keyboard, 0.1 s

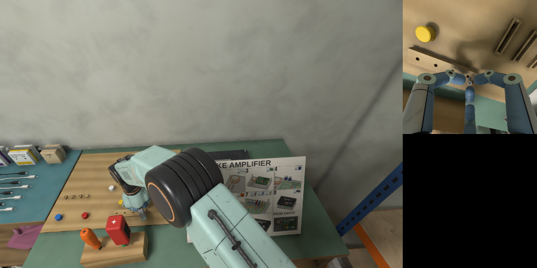R -234 733 383, 1 100 0, 100 -1 -5, 18, tips 0 -17 132, 14 9 132, -15 9 132. Base. Camera 762, 0 66 75, 100 0 0

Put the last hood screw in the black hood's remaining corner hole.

> x1 thumb 0 1 0 middle 1 -1 0
